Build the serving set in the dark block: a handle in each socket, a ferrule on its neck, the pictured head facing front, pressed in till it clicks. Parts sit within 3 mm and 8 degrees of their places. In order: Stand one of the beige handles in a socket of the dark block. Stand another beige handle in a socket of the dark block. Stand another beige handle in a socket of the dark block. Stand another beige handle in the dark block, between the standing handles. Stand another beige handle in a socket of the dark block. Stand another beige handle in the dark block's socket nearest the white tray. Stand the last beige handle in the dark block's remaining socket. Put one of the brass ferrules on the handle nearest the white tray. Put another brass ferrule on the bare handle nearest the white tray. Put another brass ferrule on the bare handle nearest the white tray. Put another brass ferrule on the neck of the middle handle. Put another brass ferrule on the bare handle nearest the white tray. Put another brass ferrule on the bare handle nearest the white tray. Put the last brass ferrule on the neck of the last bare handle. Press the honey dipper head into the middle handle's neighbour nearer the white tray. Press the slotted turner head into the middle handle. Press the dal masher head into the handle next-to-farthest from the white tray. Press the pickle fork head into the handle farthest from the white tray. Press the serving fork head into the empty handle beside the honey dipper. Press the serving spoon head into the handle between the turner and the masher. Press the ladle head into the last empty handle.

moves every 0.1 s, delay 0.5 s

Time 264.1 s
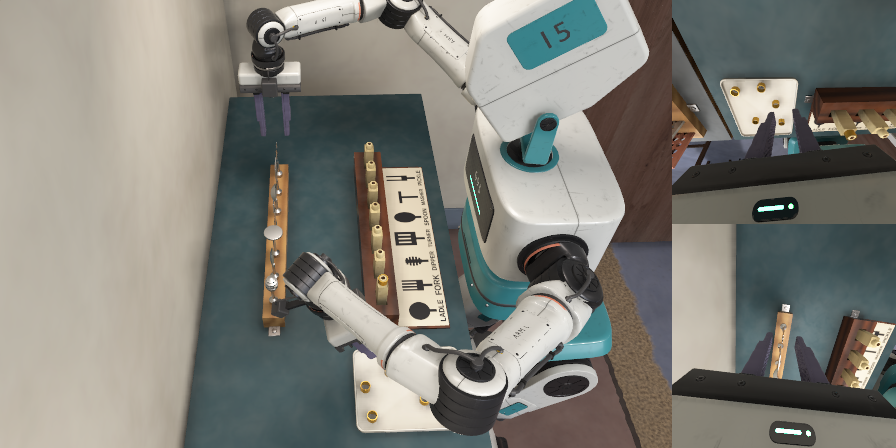C549 R467735525500600500600500503042e536672555 L518759393541591506487500599032e544686337

hold
hold
hold
hold
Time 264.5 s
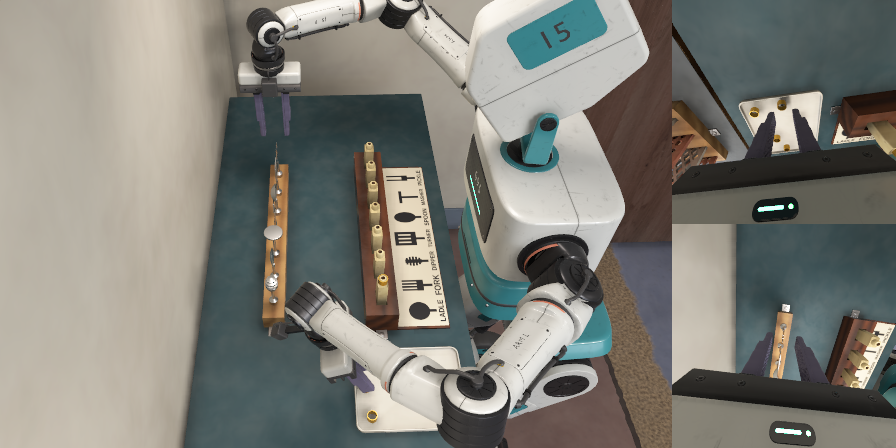C549 R467735525500600500600500503042e536672555 L516769386538593501497500600032e545690335

L500506500
L500513500500501501500
L500513499
L500509499
L500505500
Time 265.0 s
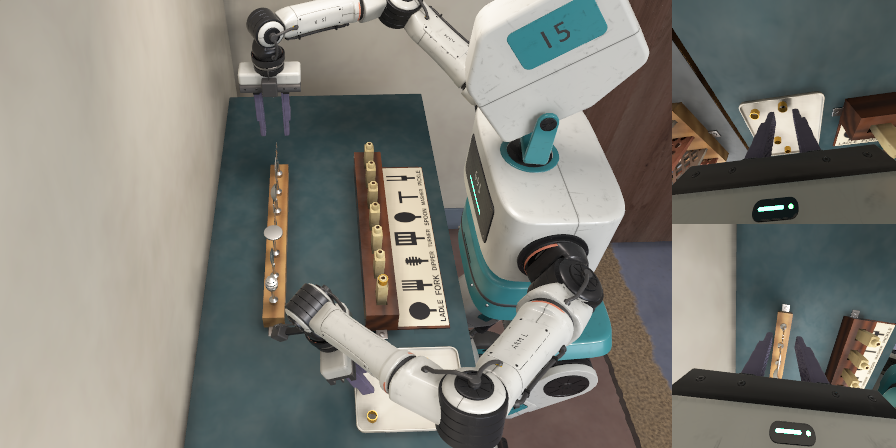C549 R467736525500600500600500503042e536672555 L516769386538593501497500600032e544690335

L500502500
hold
L500500500
L500500500501500500481
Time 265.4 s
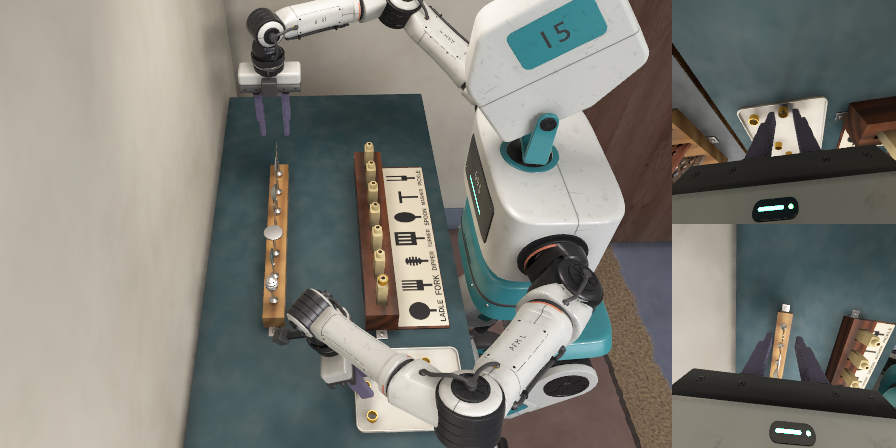C549 R467736525500600500600500503042e536672555 L516774386537593500498500600032e544692335

hold
hold
hold
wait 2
L500497501
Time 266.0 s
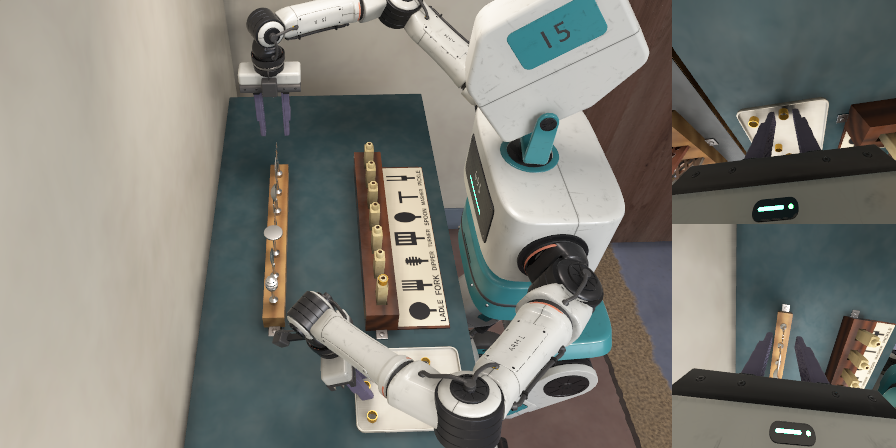C549 R467736525500600500600500503042e536672555 L516775386537593501498500600032e544692335

L500485504500499500493
L500471510500498500504
R500500500 L501463524499496500500e495481510
L502462538499495499500e488479518
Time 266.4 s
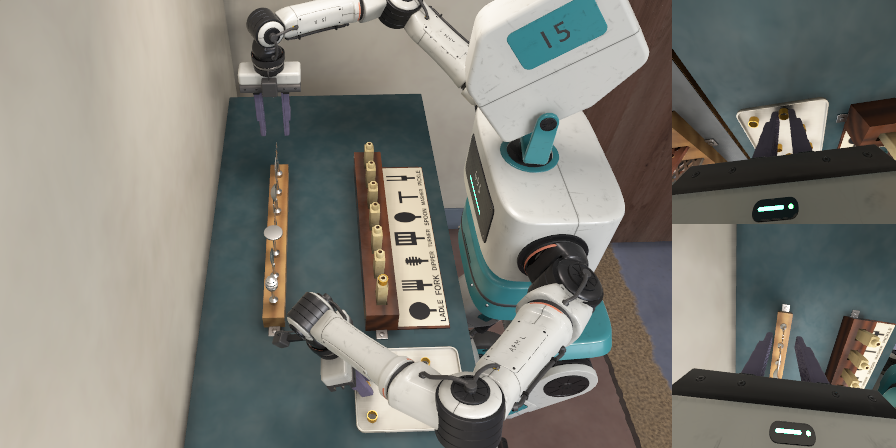C549 R467736525500600500600500503042e536672555 L516775386537593501498499600018e544692335

L503465547500494499500e485479523
L503469551501493499500e485481525
L502472552501493500500e484482528
L503474553501493500500e485483529
